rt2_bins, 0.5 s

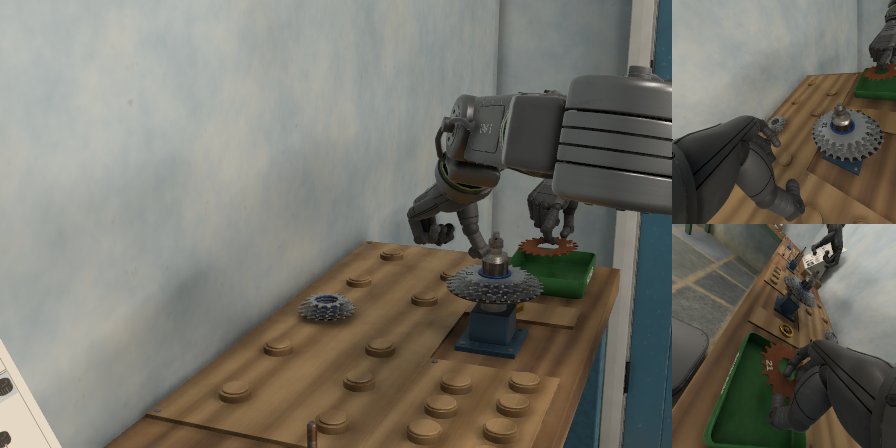R 378 -284 53, 0 0 -100, 34 94 0, 14, tips 14 21 91, 15 56 93, 5 38 53, -8 36 47, -19 35 42. L 429 131 157, -13 -23 -96, -86 51 0, 30, tips 13 -10 91, 13 -68 91, 5 -37 63, -8 -34 56, -18 -33 50. Base. Camera 155 1147 498, 37 -88 -28, -92 -39 -1

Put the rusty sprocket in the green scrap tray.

0 128 128 94 128 128 128 255 128 128 128 128 128 128 128 128 128 128 128 128 128 128 128 128 128 128 128 128 128 161 128 128 128 128 128 128 128 128 128 128 128 128 128 128 128 128 128 128
